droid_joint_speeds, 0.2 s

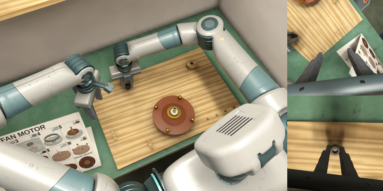R joints 87 5 -104 81 -91 76 -96, 613 64 56, 1 0 -100, -13 -99 0, 26. L joints 129 46 -124 128 109 -71 -53, 467 235 256, 0 0 -100, -83 56 0, 72. Torso joints 763. Base. Camera 21 214 1128, 42 -16 -89, -41 -91 -3

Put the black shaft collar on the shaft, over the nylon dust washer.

[0.19, 0.35, 0.04, 0.88, -0.02, 0.08, 0.50, 1.00, 0.00, 0.00, 0.00, 0.00, 0.00, 0.00, -0.01, 0.44, 0.000, 0.000, 0.000, 0.00]
